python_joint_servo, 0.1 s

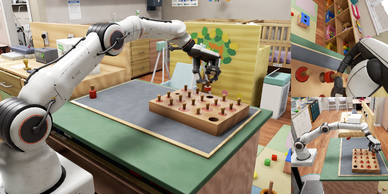R joints -2 55 43 -62 72 21, 875 -109 125, -13 -32 -94, 85 -52 6, 2, tips 25 49 154, 26 80 156, 9 64 89, -14 61 79, -31 60 72. Torso joints 446. Base. Camera -171 -627 494, 70 62 -35, 65 -76 -3
arm.servo_j([-0.035, 0.953, 0.758, -1.076, 1.253, 0.369])
arm.gripper.move(0.002)
arm.move_thumb(0.025, 0.049, 0.154)
arm.move_index(0.026, 0.080, 0.156)
arm.move_middle(0.009, 0.064, 0.089)
arm.move_ring(-0.014, 0.061, 0.079)
arm.move_little(-0.031, 0.060, 0.072)
torso.move(0.446)
base.move(0.000, 0.000, 0.000)

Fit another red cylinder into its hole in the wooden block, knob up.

arm.servo_j([-0.026, 0.990, 0.742, -1.101, 1.246, 0.410])
arm.gripper.move(0.000)
arm.move_thumb(0.025, 0.055, 0.152)
arm.move_index(0.027, 0.074, 0.153)
arm.move_ring(-0.014, 0.062, 0.079)
